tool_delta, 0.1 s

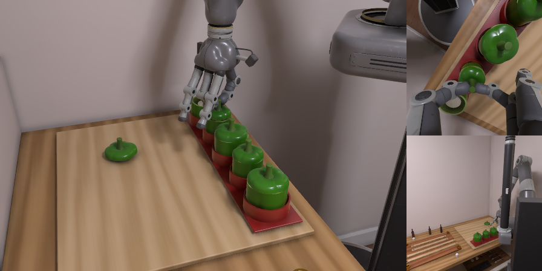R 33 452 937, -2 100 -3, -63 -4 -77, 8, tips 0 -21 157, 30 101 174, 0 11 159, -30 98 175. Base. Camera 569, 0 50 87, 100 1 0

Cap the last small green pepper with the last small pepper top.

R500500504500500500492t500504498i500506496m500494497r500500500 B500500500
